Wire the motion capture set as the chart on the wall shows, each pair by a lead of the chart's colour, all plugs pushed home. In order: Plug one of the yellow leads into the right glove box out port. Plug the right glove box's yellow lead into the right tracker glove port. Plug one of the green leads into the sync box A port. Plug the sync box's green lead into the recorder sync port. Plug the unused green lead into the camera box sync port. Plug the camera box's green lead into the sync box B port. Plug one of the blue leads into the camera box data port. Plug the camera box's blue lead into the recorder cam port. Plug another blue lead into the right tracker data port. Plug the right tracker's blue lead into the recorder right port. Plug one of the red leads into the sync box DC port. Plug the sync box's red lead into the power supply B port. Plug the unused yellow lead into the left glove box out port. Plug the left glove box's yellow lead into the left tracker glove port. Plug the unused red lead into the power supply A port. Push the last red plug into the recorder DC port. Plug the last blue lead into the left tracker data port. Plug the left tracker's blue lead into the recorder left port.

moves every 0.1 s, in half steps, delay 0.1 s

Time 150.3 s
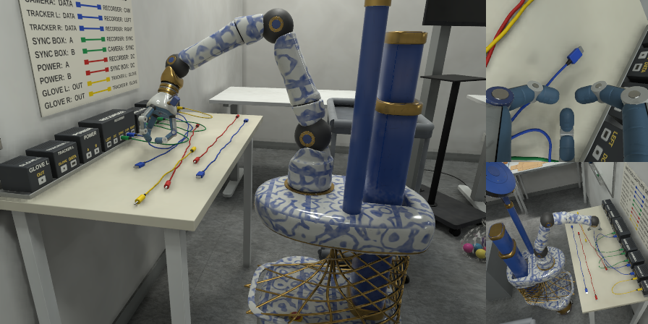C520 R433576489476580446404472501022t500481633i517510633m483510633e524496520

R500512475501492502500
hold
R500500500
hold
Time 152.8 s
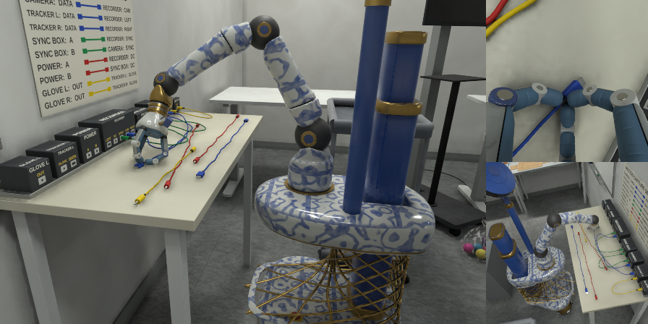C520 R430587478478580444404471495008t500486632i508505633m490506633e516499521

R500498500
R502488499
R499478498t500503499m504496497
R500472500t500504498i497499498m505496496
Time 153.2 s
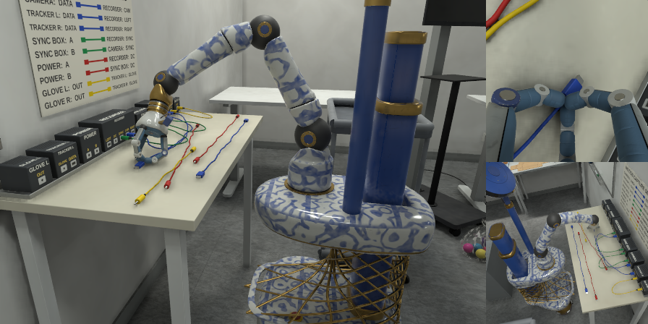C520 R430585478478580444404471495002t500489632i505503630m492506632e517499521

R500468500i496498498
R500466500m506496496
R500476500
hold
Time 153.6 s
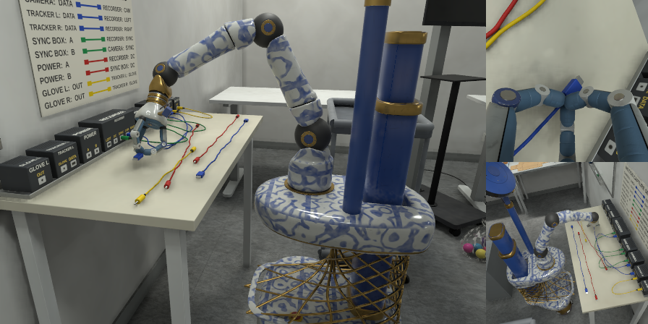C520 R430579478478580444404471495002t500489632i505502630m492506632e519498520

hold
R500500500
R501498502
R500490512500508500500
R498482522498516501500
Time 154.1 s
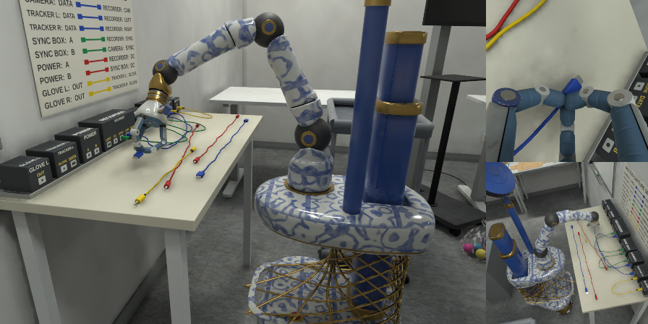C520 R430578479478580444404471497002t500489632i505502630m492506632e520497520

R499472535498526501500
R499466544496532500500
R501468547496536502500
R499474548496538502500
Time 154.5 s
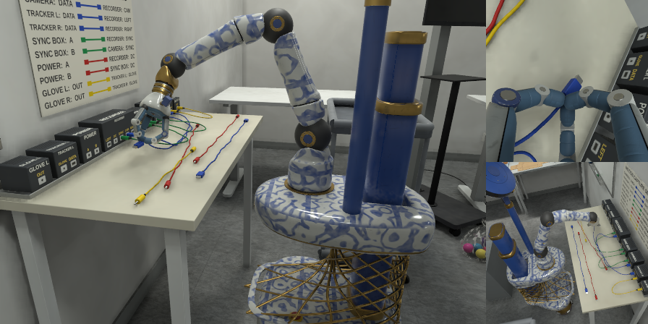C520 R430573486468579448405471515002t500489632i505502630m492506632e526495519

R499482548496536502500
R499488548496536502500t500505496i495498496m506495495
R500490550496538502500t500505497i496498497m506495496
R503492546497538504500
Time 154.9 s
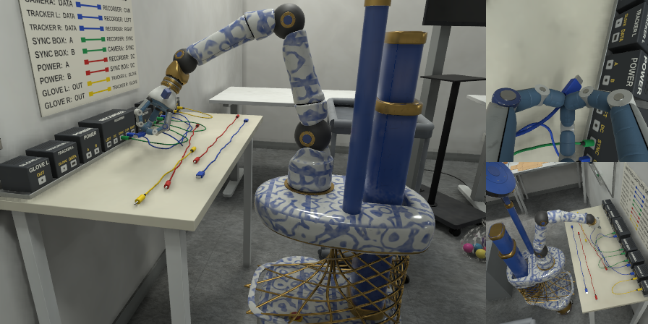C520 R429569496453577456413471541001t500489632i505502630m492505632e534492517

R503496546499536503500i495498497m506495495
R502498549499536503500t500506496i494497496m507494494
R500500550497538504500m508494494
R502502549497538504500
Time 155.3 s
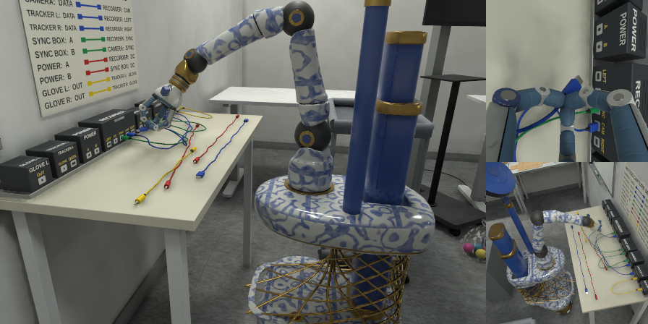C520 R429568507442575469428470562001t500489632i504502630m492505632e540490514

R501502547499538503500
R500504546499536503500
R499506548498536505500
R498510551500538504500i496498497m506495495
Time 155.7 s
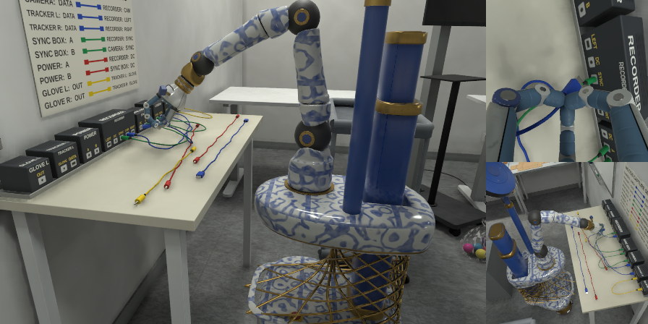C520 R429569519433573486450470581001t500489632i504502630m492505633e544489512

R496516550499538503500i495498496m507494494
R493520549499538503500i496498497m506495495
R491530550500538504500i495497496m507494494
R489534547502534504500m508494494
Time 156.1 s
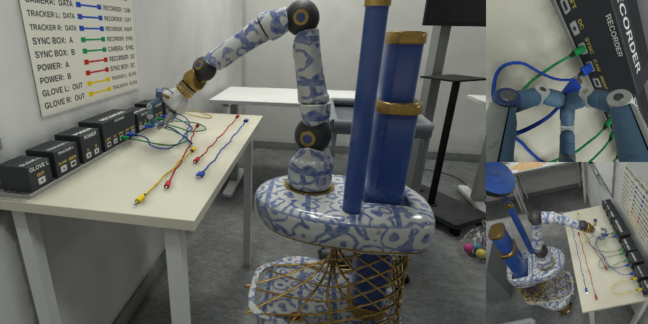C520 R427572528430572502472470591001t500489632i505502630m492505633e543490512

R489532538502528504500t500507496i493497495m509494493
R492524527501520502500
R497512515501512502500
Rt500506496i494497496m508495494
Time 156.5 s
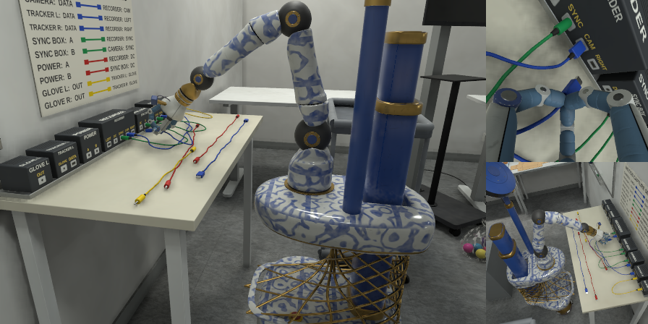C520 R425578536430570515489469594001t500489632i504502631m492506633e537491512

Rt500505497i496498497m507495495
hold
R498500501
R487502505500496504500
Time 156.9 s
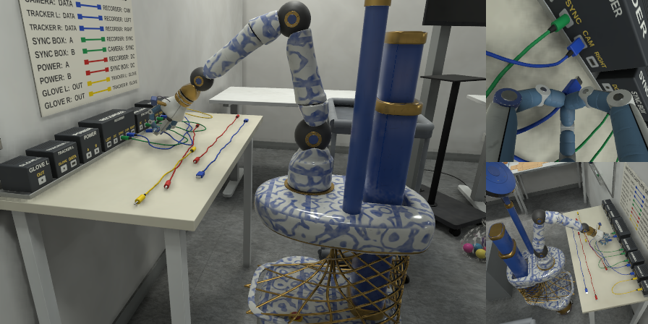C520 R425578536430570516490469594001t500489632i504502631m492506633e537491512

R475504509502492508500
R470506512503492510500
R468506508502492508500
R471504509501494506500
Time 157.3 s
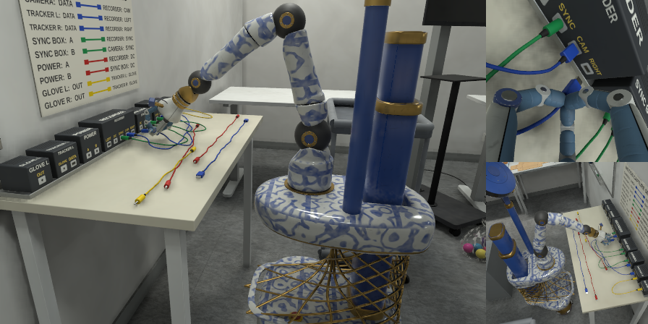C520 R419580538426566513487467593001t500489632i504502631m492506633e533492517

R475504509501496506500
R482504505
R485504506
R489504504
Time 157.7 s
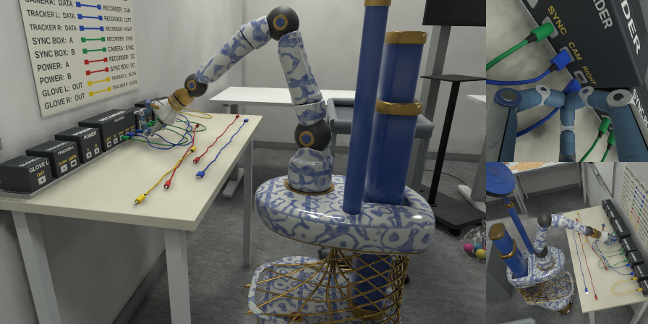C520 R416580539424564512486466593001t500489632i504502631m492506633e530493520

R491504505
R493502504
R492500502
Ri495497496m508495494
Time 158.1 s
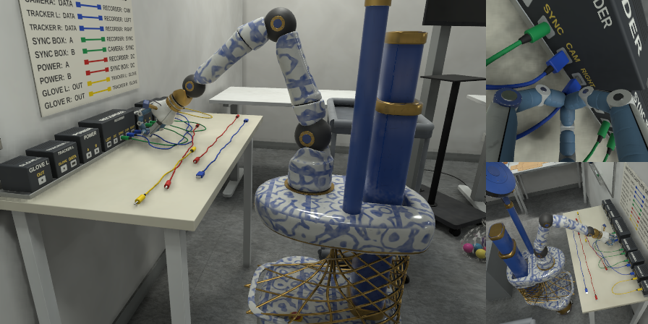C520 R414581540424564512486466593001t500489632i504502631m492505633e528494521

R494498501t500506496i494497496m509494493
Rt500507495i493496495m510494492
hold
hold
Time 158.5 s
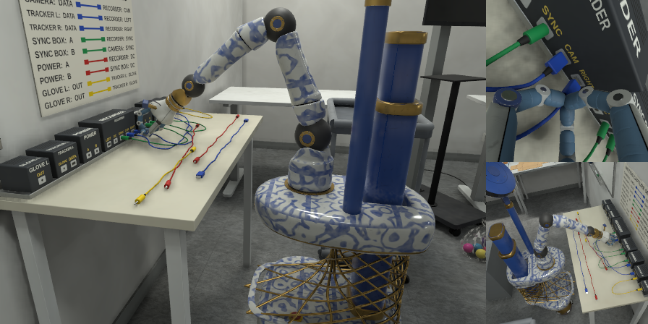C520 R414581540424564512486466593001t500489632i504502631m491505633e528494521

R494500501m510494493
R491500500
R489500501
R487500501
R485500501
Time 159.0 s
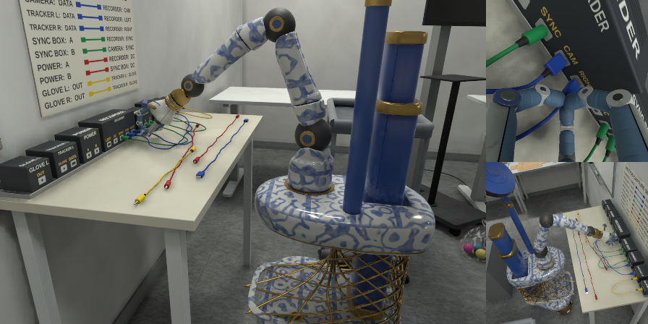C520 R413581540424564512486466593001t500489632i504502630m491505633e527495521

R483500502
R486500503
R486500503
hold
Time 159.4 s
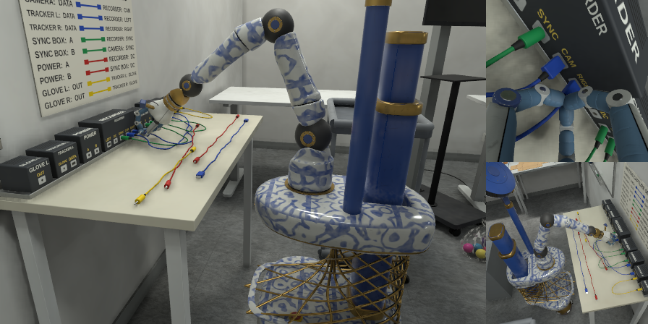C520 R412581540424564512486466593001t500488632i504501630m491504633e526495521

R488500502
R494500501
R498500501
R504500500
R510500497
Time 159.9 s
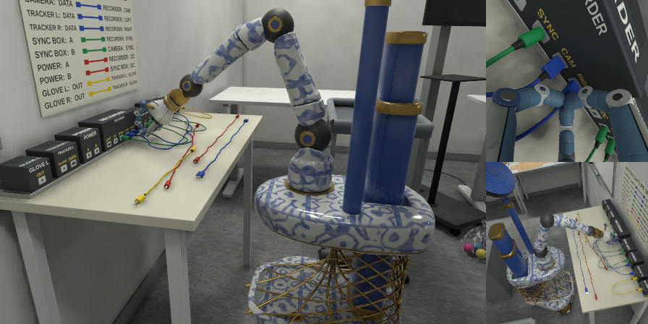C520 R412581540424564512486466593001t500489632i504501630m491505633e527495521

Rt500506496i495498496m509495493
R506500499t500507495i493497495m510494492
hold
hold
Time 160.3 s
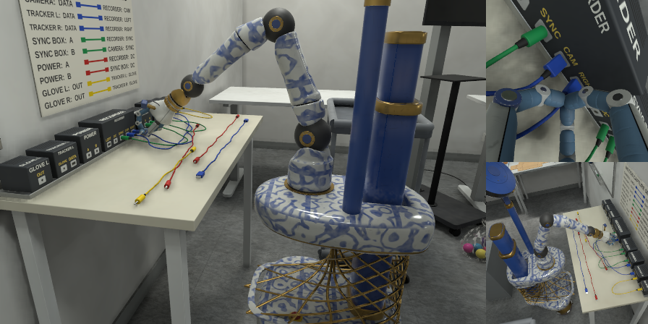C520 R413581540424564512486466593001t500489632i504502631m492505633e527494521

hold
Rt500501498i499500498m504497495
Rt500491500i511507501m492504499
Rt500484501i519512501m485508499
Rt500483501i517511502m484509501
Rt500487500i512507501
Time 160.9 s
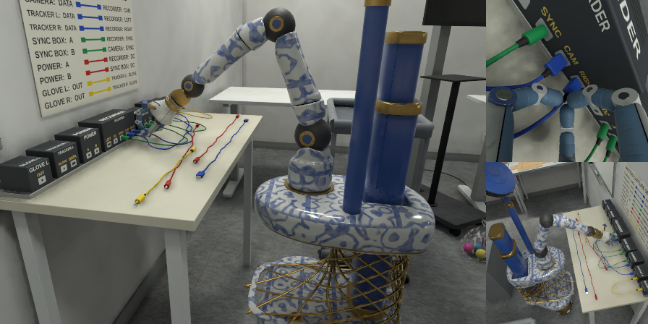C520 R413581540424564512486466593022t500479633i516509632m484509632e528494521

Rt500491500i506503501
hold
hold
hold
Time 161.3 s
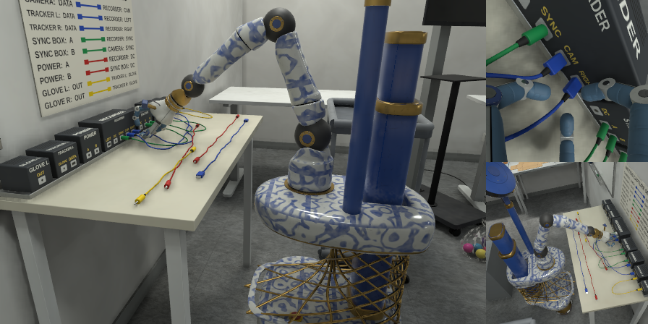C520 R413581540424564512486466593040t500470632i524513632m476514633e528494521

hold
Rt500500501
hold
Rt500501501
Rt500501500
Rt500501500
Rt500501500
R502498499t500501500
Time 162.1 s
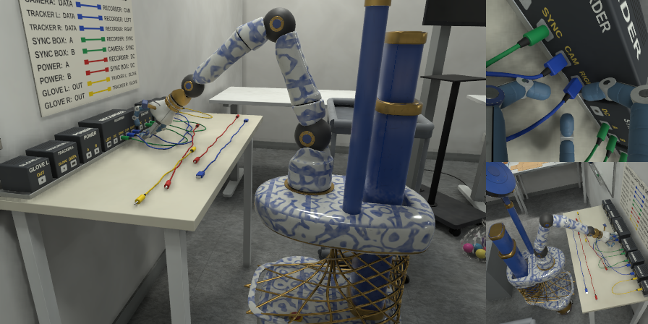C520 R413581540424564512486466593041t500471633i524514633m476514633e528494521

R504492500t500501500
R513478499t500501500
R523466496
R528466496500506500500
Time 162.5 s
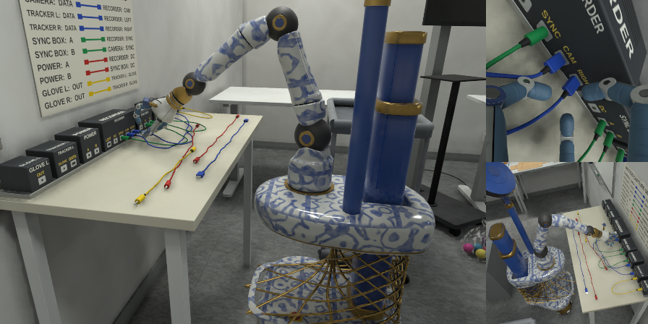C520 R416577539424564512486466593040t500472633i524514633m476514633e532493520

R526478497499512498500
R524482498499516498500
R526480502499516498500
R524486507499518498500
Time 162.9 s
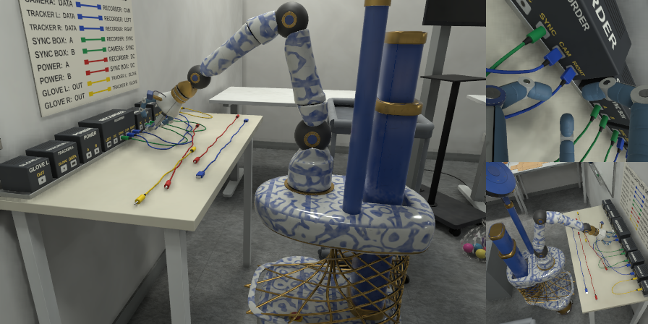C520 R421572539426564519494466594040t500472633i524514633m476514633e537491511

R524492519500522496500
R523494522500526496500
R524494528499530494500
R528498535498536492500e498502471
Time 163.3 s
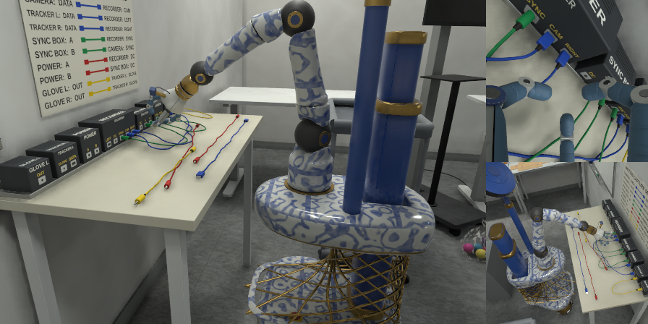C520 R426571542431566528507467594040t500472633i524514633m476514633e539490505

R529500541498538492500
R529500541498538492500
R528500539498538492500
R529502541496540493500
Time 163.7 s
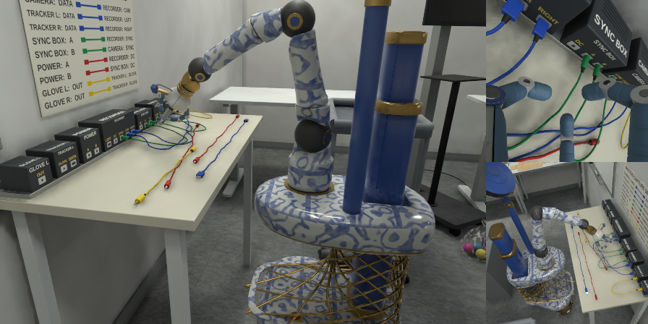C520 R433571551446571545532469589040t500472633i524514633m476514633e537491499

R531504540496538493500
R529504541495538491500
R529504541493538492500
R529504541494538494500
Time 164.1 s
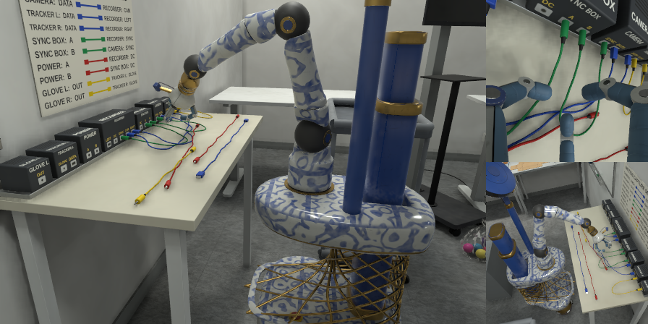C520 R439572559461575553551470580040t500472633i524514633m476514633e534492496

R529506541494538494500
R528508539493538495500
R530510538494538497500
R532510537494538497500
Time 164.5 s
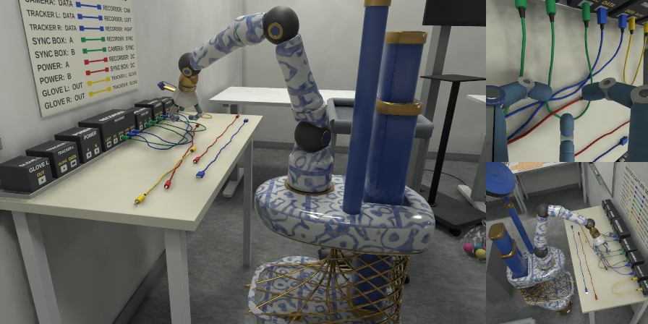C520 R446573568479579558570471565040t500472633i524514633m476514633e527495494

R531516536494536497500
R531520536492536498500
R527520529495530498500
R520514521495522498500
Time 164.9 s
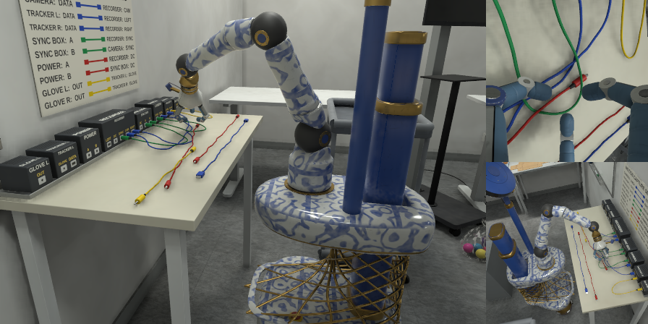C520 R453578576497582557585473544040t500472633i524514633m476514633e517499494

R511508512497512499500
hold
R501500502
hold
hold
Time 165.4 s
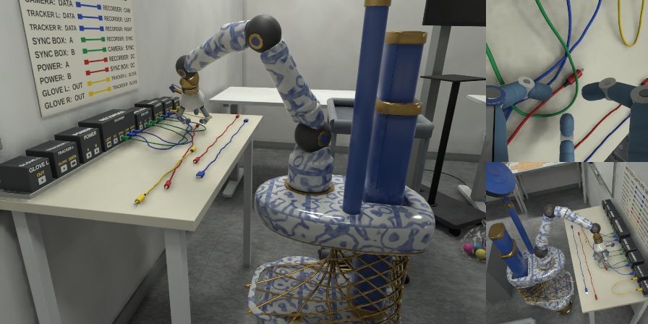C520 R455579578500583556588473540040t500472633i524514633m476514633e515500495

hold
R501500513t500504500i496498500m504498500
R501502527t500505500i495498500m505497500
R500504537t500505500
R501504538t500504500i495498500m505497500
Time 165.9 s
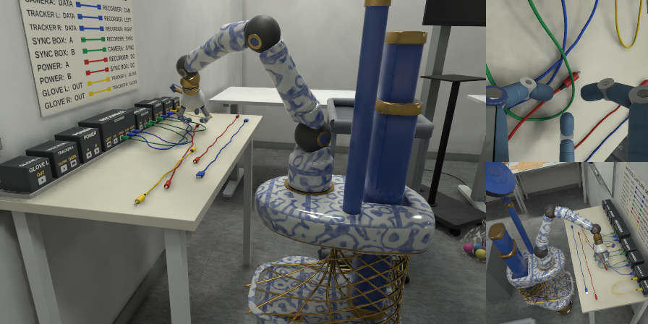C520 R455579580500583556588473540034t500475633i522512633m478513633e514501496

R502504542t500503500i497498500
R501502543500500500500t500503500
R500504541t500500499i498498499m502499499
R500504541t500502498i495497497m505497497
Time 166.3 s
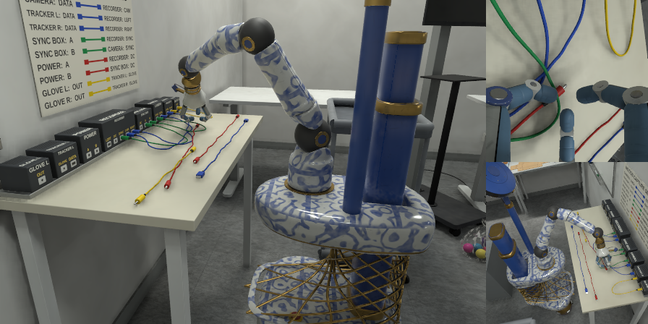C520 R455580589500583555588473540025t500479633i518510633m483510633e511502500

R501510538t500500499i499499499m501499499
R500516534t500502499i497499498m503498498
R501526522t500500501i502501501m498502501
R501534506
